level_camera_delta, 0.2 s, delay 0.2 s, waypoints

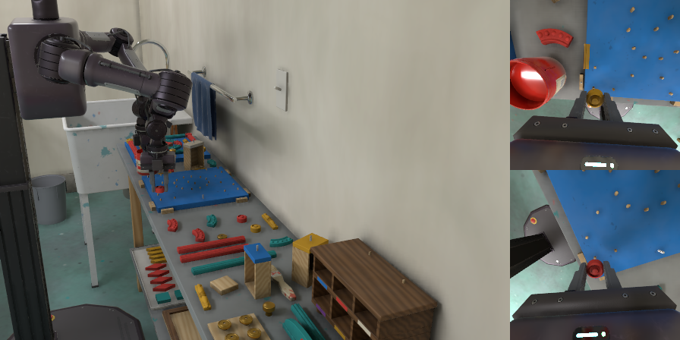R -316 652 1610, 0 100 0, 99 0 10, 30. L -399 643 1831, 0 100 0, 35 0 -94, 31. Base. Camera 719, 0 34 94, 100 0 0

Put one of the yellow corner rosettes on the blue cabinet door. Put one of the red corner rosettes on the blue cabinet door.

R500528505500500501470 L498526502500500500470 B500500500
